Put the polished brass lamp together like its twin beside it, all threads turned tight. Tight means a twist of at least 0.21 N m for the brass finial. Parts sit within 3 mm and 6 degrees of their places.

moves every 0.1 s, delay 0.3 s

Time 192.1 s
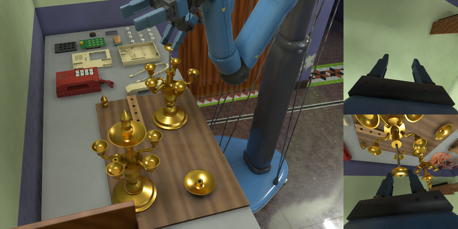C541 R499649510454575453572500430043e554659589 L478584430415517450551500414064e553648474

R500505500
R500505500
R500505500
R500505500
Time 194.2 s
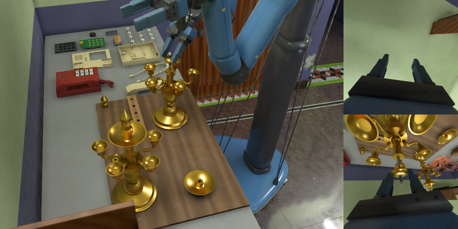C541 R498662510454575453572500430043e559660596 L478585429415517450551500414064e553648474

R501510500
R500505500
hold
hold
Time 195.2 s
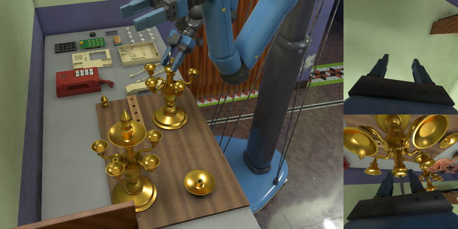C541 R498671510454575453572500430043e561660601 L478584429415517450551500414064e553648474

hold
R503498504 L502505500500501499480
R507494509 L505514500501502498500
R508492516 L509526499502503497500
R505492524 L514539499503505495500
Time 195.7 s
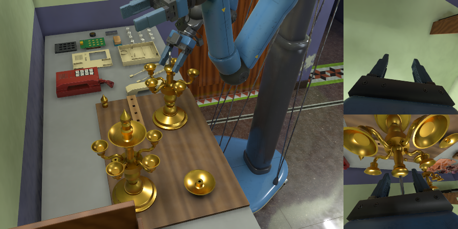C541 R498671510454575453572500430059e561660601 L478585429415517450551500414064e553648474

R498497531 L517548499503506494500
R488503535 L518552499503507494500
R478506537500503500500 L518554499503507493500
R470506538500506500500 L518555498503507492500
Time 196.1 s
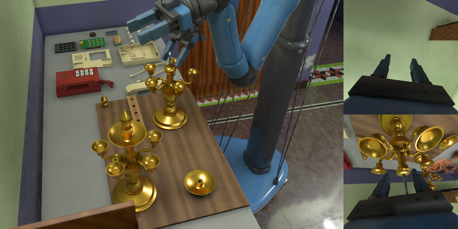C541 R501668517454575453572500430059e564660606 L481596429414523454547500412047e562653477

R465506538500510500500 L517555498503507492500
R462505536500513500500 L517555498503507493500
R460504535501514501500 L518554498503507493500
R460503535501515501500 L519554499502507492500
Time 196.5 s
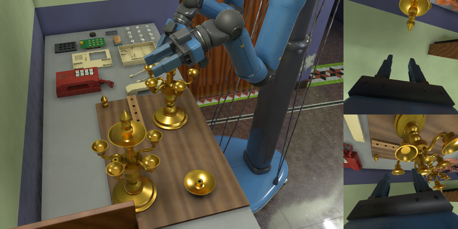C541 R492670533453575454569500428059e571659611 L489619429413534465537500407044e579659486

R461502536500515500500 L519554499502507492500
R461502536500515500500 L518553499502507492500
R462503535501514500500 L518554498502507492500
R464503534501513500500 L519554498502507492500
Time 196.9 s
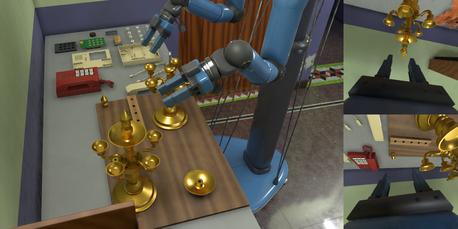C541 R475672549444575465553500415059e571660607 L497643428414545476527500404044e589660495

R470502528500511500500 L519554498501506492500
R478501520500508501500 L519554498501506492500
R488501512501505501500 L520553498501507492500
R496500505501502500500 L520553498500507492500
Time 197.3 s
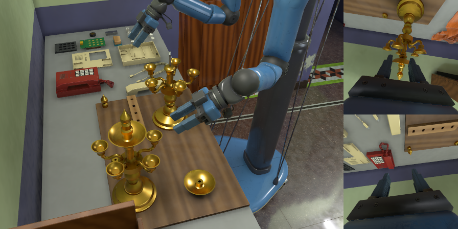C541 R461673562439576475537500407059e564660602 L504664427417554485518500402044e593660500

R499499501 L519554498500507492500
L519554498500507491500
L519552498500506491500
L518550498500506492500
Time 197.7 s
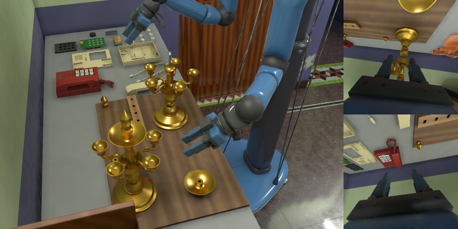C541 R453674570437575482527500404059e561660601 L514691426423564496506500400044e593660501

L514543499500505494500
L510532499500503496500
L506519499
L502507500499500499500
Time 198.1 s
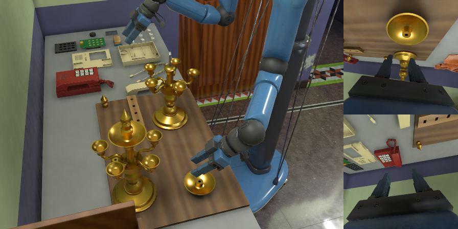C541 R453674570437575482528500404059e560660601 L521712426431572502497500400044e591660497

hold
L500499500
hold
hold
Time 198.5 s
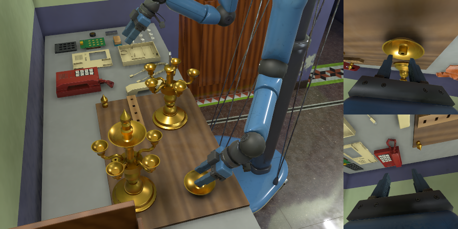C541 R453674570437575482528500404059e560660601 L525724425434575505493501400044e590660495

L500505499
L500509499
L500511500
L500510500500500500460
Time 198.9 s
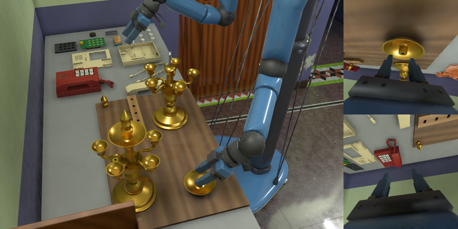C541 R453674570437575482528500404059e560660601 L525724425434575505493500400044e590660495

L500507500500500500460
L500504500500500500460
L500502500500500500464
hold
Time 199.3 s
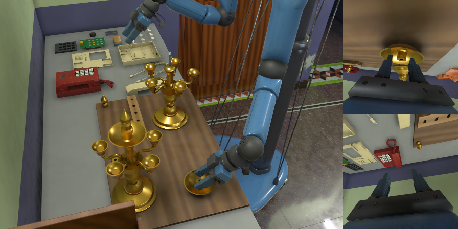C541 R453674570437575482528500404059e560660601 L524729425434575505493500400043e590660494

hold
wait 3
L499491501
L498480504
L493467511
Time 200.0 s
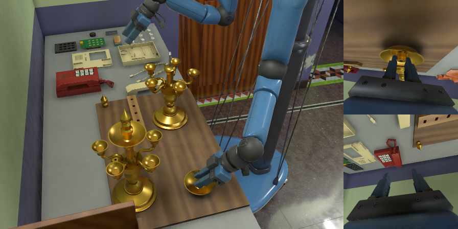C541 R453674570437575482528500404059e560660601 L524729425434575505493500400023e590660493

L488458520
L485455527
L482456530
L481458532
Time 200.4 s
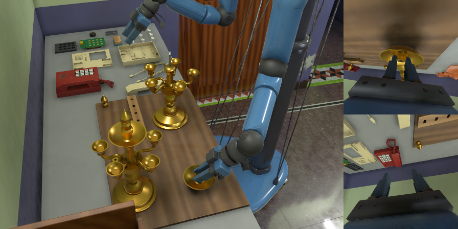C541 R452674570437575482528500404059e560660601 L524724426435576505493500400023e591660497

L480459532
L480460533501499501500
L480460533
L480460534
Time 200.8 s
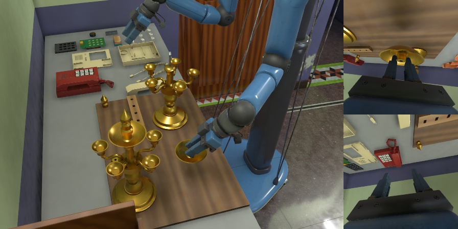C541 R453674570437575482528500404059e560660601 L516703440435576504493500400023e596660505

L480461535500500500500
L481461535500499500500
L481461535500498501500
L482461536500497501500
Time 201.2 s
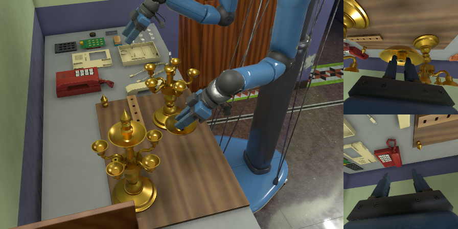C541 R453674570437575482528500404059e560660601 L507685454435576504494500400023e601660507

L483462537501497501500
L485462537501496500500
L487462538500494500500
L490464540500491500500
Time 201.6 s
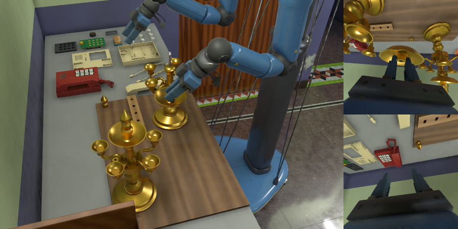C541 R452674570437575482528500404059e560660601 L498669470435576501498499400023e600660502

L493466541501489501500
L499470542501487501500
L505476542500485500500
L512487537500483500500
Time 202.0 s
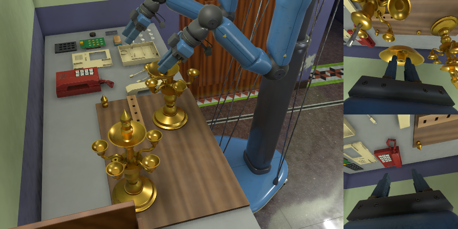C541 R452674570437575482528500404059e560660601 L493653487435576495508500400023e591660498

L516497531500483500500
L514505522500487500500
L509509513500492500500
L505507505
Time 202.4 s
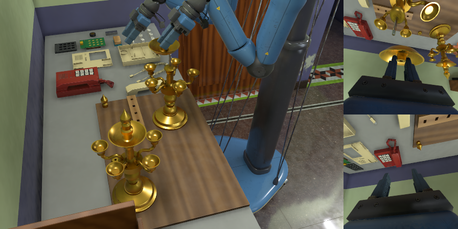C541 R452674570437575482527500404059e560660601 L494643504437575480531500405023e580660501

hold
L500500499501500500500
hold
L500499501
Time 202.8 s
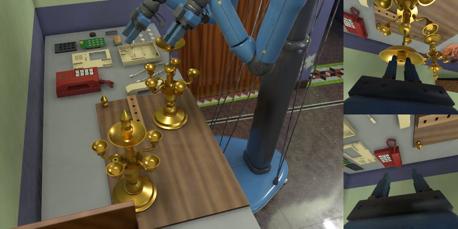C541 R453674570437575482528500404059e560660601 L499645511441575471543500410023e582660503

hold
hold
hold
hold
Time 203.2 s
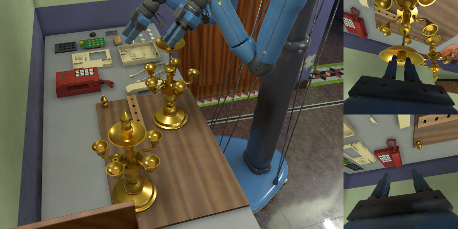C541 R452674570437575482528500404059e560660601 L498646511441576472543500410023e582660503

L501498501
hold
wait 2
L500501499
L500503499
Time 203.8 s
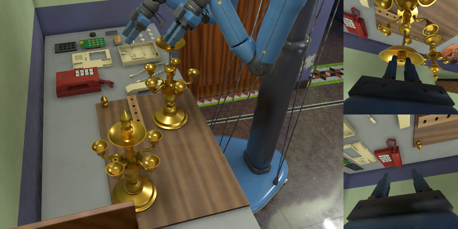C541 R452674570437575482528500404059e560660601 L499646511441576472543500410023e582660503

L500504500
L500505500
L501505500
L501505500
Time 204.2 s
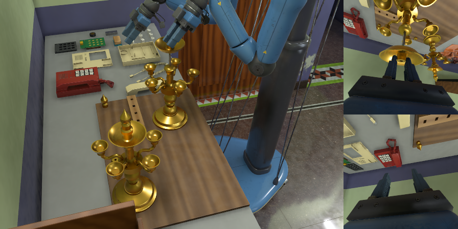C541 R452674570437575482528500404059e560660601 L498647511441576472543500410023e582660502

L501505500
L501504500
L501504500
L500505501
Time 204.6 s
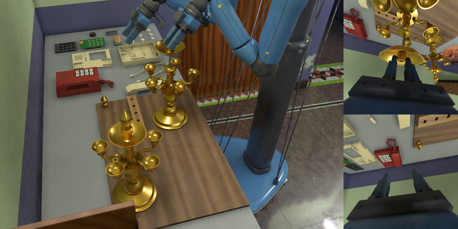C541 R452674570437575482528500404059e560660601 L498649511441576472543500410023e584660501

L500505500
L501504500
L501502500
hold
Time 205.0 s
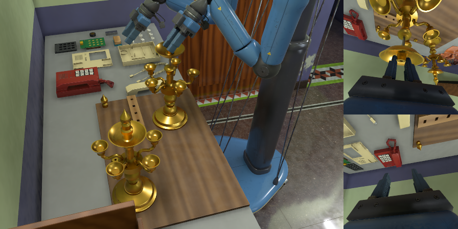C541 R452674570437575482528500404059e560660601 L498652511441576472543500410023e586660500

hold
L500505500
L500512500
L501517500
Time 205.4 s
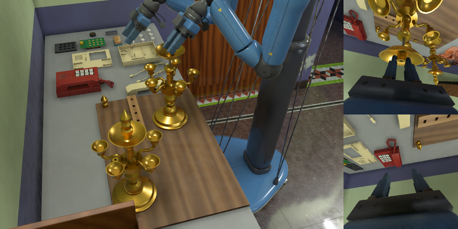C541 R453674570437575482528500404059e560660601 L499653511441576472543500410023e587660500

L501518501
L501515501
L501510500
L500505500
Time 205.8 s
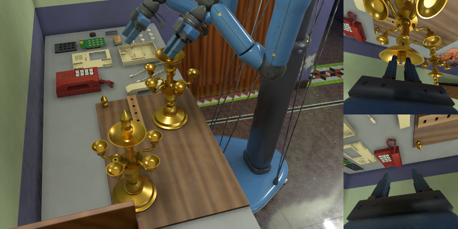C541 R452674570437575482528500404059e560660601 L498659511441576472543500410023e591660498

L500501500
hold
hold
L501499500500500500516
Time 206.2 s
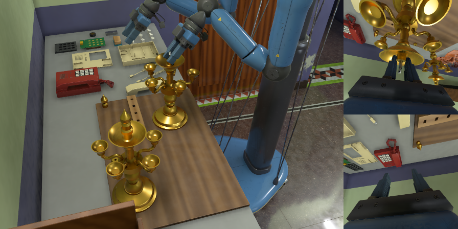C541 R453674570437575482528500404059e560660601 L498663511441576472543500410023e594660496

hold
hold
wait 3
L502497501
L506490503
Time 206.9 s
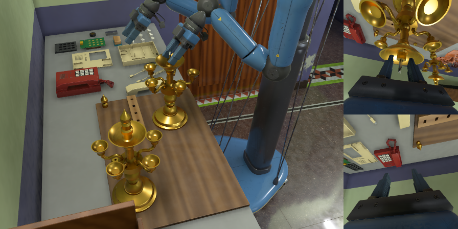C541 R453674570437575482528500404059e560660601 L499663511441576472543500410039e594660496

L506485502
L501484498
L491488491499501500500
L478493483
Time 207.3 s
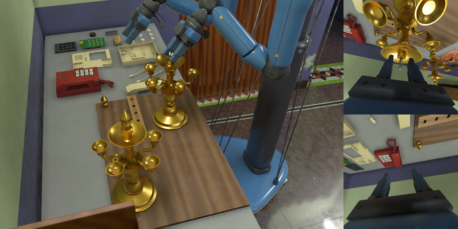C541 R453674570437575482528500404059e560660601 L500661512441576472543500410039e593660497

L468499477500502500521
L460503473
L458505471500503500500
L459504470500504500500
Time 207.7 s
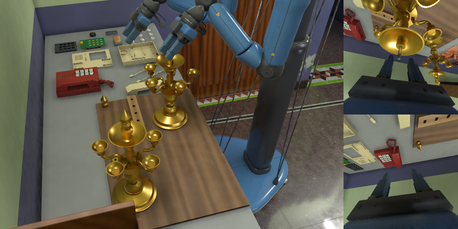C541 R453674570437575482528500404059e560660601 L496656508441575472542500409039e589660499

L465503472500505500500
L473502476500505501500
L479506478500505501500
L482515476500504500500
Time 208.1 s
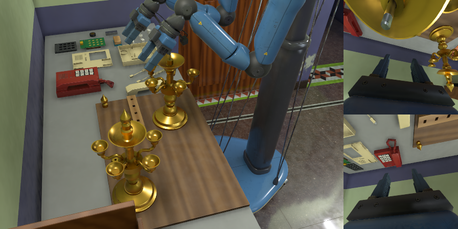C541 R452674570437575482528500404059e560660601 L476658494440576476537500407060e578659500

L483526474500503500500
L484535473500503500500
L485541474
L486544474499501501500
